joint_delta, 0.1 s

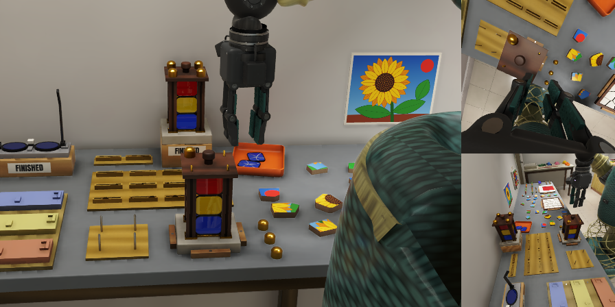R joints 132 12 74 109 129 74 80, 523 171 1026, 0 1 -100, 10 -100 -1, 32. Torso joints 482. Base. Camera -481 383 1426, 90 -17 -40, -17 -98 3

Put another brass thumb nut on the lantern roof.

R459540534560454517295500 B500500500
